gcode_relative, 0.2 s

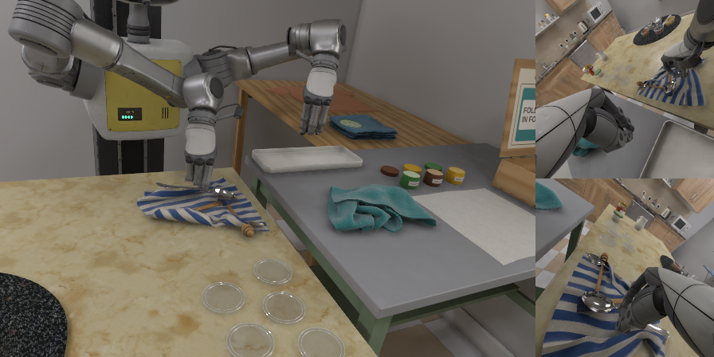R 531 36 796, 0 0 -100, 91 -42 0, 0, tips 19 44 122, 21 56 124, 7 48 71, -11 46 63. L 540 299 934, -8 5 -100, -82 57 9, 0, tips 18 -46 133, 26 -57 136, 6 -55 134, -11 -55 131. Base. Camera 1307 -284 1245, -76 48 -44, 48 87 13

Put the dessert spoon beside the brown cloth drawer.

T1 G91 G1 X-5.1 Y-8.8 Z13.5
T1 M100 (thumb) 0.0 0.2 -1.0
T1 M100 (index) 0.1 -1.1 -1.0
T1 M100 (middle) 0.0 -0.6 -1.1
T1 M100 (ring) 0.0 0.6 -1.1
